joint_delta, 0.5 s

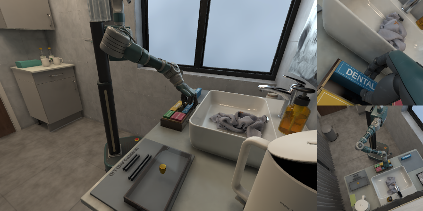R joints 92 104 -122 120 29 -55 87, 356 -496 66, 1 -2 -100, 70 -71 3, 27, tips 15 25 124, 23 67 126, 7 67 126, -10 38 59, -21 40 53. Torso joints 716. Base. Camera -28 -1190 426, 26 87 -42, 96 -28 0

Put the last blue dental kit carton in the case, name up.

R506507525554454441526516t500492500i500509500m500508500r500501503l500499502 B500500500
